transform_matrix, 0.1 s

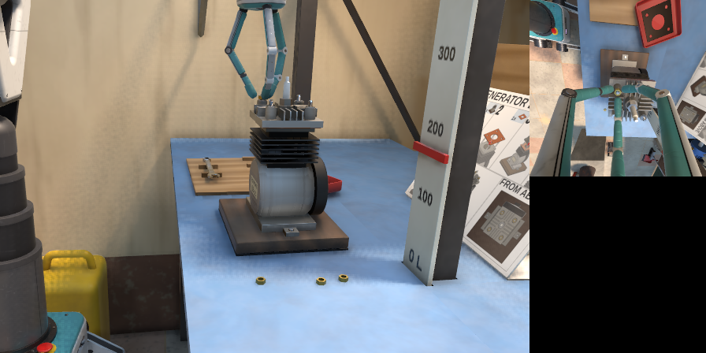R 549 -165 1015, 5 -5 -100, 94 -33 6, 19, tips 0 -16 200, 13 8 200, -14 8 200. Camera 443 -1052 1121, 13 95 -29, 99 -12 5
matrix: 0.337 0.940 0.052 0.549 0.941 -0.334 -0.047 -0.165 -0.027 0.065 -0.998 1.015; gripper: 0.019; thumb: 0.000 -0.016 0.200; index: 0.013 0.008 0.200; middle: -0.014 0.008 0.200

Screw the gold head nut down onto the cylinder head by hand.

matrix: -0.324 0.945 0.050 0.549 0.944 0.326 -0.048 -0.165 -0.062 0.032 -0.998 1.013; gripper: 0.010; thumb: 0.000 -0.011 0.200; index: 0.008 0.005 0.200; middle: -0.009 0.005 0.200
